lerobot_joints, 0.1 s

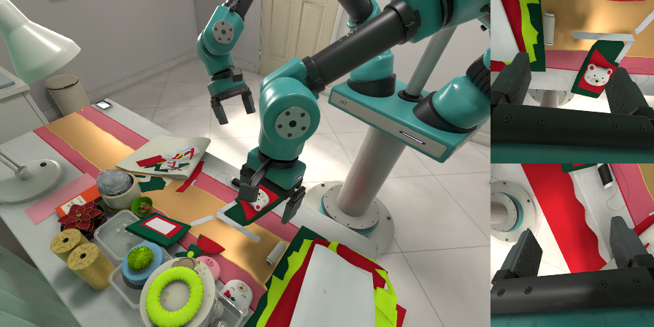R joints -1 44 87 18 51 79, 668 -181 913, 0 56 -83, 100 1 1, 85. L joints -15 57 73 -32 51 46, 791 103 910, 17 5 -98, 22 -98 -1, 94. Camera 1001 314 1296, -42 -58 -70, -81 59 0
{"right_j1.pos": -1.4, "right_j2.pos": 43.8, "right_j3.pos": 86.8, "right_j4.pos": 18.2, "right_j5.pos": 50.5, "right_j6.pos": 79.0, "right_grip.pos": 91, "left_j1.pos": -15.1, "left_j2.pos": 57.2, "left_j3.pos": 72.6, "left_j4.pos": -32.0, "left_j5.pos": 51.0, "left_j6.pos": 46.5, "left_grip.pos": 100}

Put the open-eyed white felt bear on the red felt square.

{"done": true}
